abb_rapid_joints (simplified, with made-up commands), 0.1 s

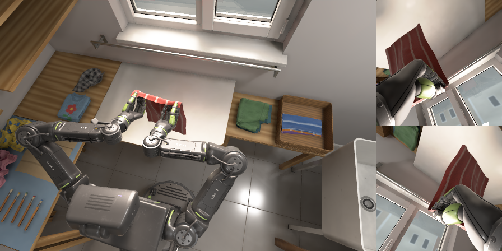R joints 115 24 -81 119 54 -101 -89, 496 -57 1185, 98 -3 20, 20 1 -98, 0, tips 17 41 125, 25 49 125, 4 46 125, -13 47 122, -28 49 109. L joints 136 41 -105 126 62 -75 -91, 508 137 1182, 98 -4 20, -20 0 98, 0, tips 12 -39 125, 20 -47 124, 4 -47 125, -13 -47 122, -27 -49 109. Torso joints 326. Base. Camera 144 -255 1887, 36 16 -92, 25 -97 -7
T_ROB_R: MoveAbsJ [115.2,23.6,-81.0,118.8,54.3,-100.8,-89.3], v10, fine, tool0;
T_ROB_R: g_MoveTo 0.0;
T_ROB_R: Set_thumb [16.9,40.5,124.5];
T_ROB_R: Set_index [24.6,49.5,125.5];
T_ROB_R: Set_middle [4.1,46.4,125.2];
T_ROB_R: Set_ring [-12.8,46.9,121.7];
T_ROB_R: Set_little [-27.6,48.9,109.2];
T_ROB_L: MoveAbsJ [136.3,40.7,-105.4,125.7,62.1,-75.0,-91.0], v10, fine, tool0;
T_ROB_L: g_MoveTo 0.0;
T_ROB_L: Set_thumb [12.3,-39.0,125.3];
T_ROB_L: Set_index [20.3,-46.5,124.2];
T_ROB_L: Set_middle [3.7,-47.5,125.0];
T_ROB_L: Set_ring [-12.5,-46.9,121.7];
T_ROB_L: Set_little [-27.5,-49.3,109.4];
Set_torso [326.2];
Set_base [0.0,0.0,0.0];

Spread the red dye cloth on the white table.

T_ROB_R: MoveAbsJ [115.0,24.8,-82.4,115.1,53.1,-96.5,-92.7], v150, fine, tool0;
T_ROB_R: Set_thumb [17.7,63.0,114.6];
T_ROB_R: Set_index [19.3,36.9,119.8];
T_ROB_R: Set_middle [4.9,41.1,121.6];
T_ROB_R: Set_ring [-12.8,47.1,121.6];
T_ROB_R: Set_little [-27.5,49.7,109.2];
T_ROB_L: MoveAbsJ [134.7,38.7,-105.9,120.6,61.4,-73.4,-92.8], v300, fine, tool0;
T_ROB_L: g_MoveTo 0.5;
T_ROB_L: Set_thumb [17.3,-64.8,115.0];
T_ROB_L: Set_index [19.2,-35.4,119.3];
T_ROB_L: Set_middle [4.7,-41.6,122.1];
T_ROB_L: Set_ring [-12.5,-47.1,121.6];
T_ROB_L: Set_little [-27.5,-49.5,109.3];
Set_base [0.0,-0.1,0.0];
